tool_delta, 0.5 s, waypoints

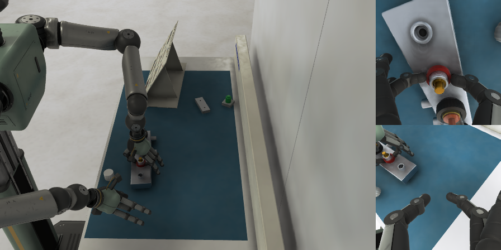R -218 1054 818, 51 70 49, 69 0 -72, 27, tips 0 -23 145, 23 102 130, 0 21 147, -23 98 134. L -207 1158 1084, 0 100 1, -96 -1 29, 36, tips 0 28 129, 23 -82 143, 0 -25 130, -23 -82 143. Base. Camera 2095, -1 66 75, 100 1 0

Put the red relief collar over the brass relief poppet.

R501500501t500499500i500500500m500500499r500504496 L499500498500502500505t500503500i500500500m500498500r500500500 B500500500
